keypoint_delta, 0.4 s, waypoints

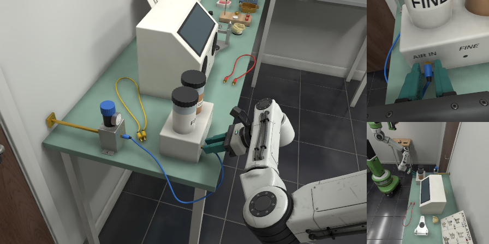R 112 724 699, -79 56 24, 29 0 96, 24. Base. Camera 1644, 3 67 74, 100 -4 0

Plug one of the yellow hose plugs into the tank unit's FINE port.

R521460491500499500500499500 B500500500
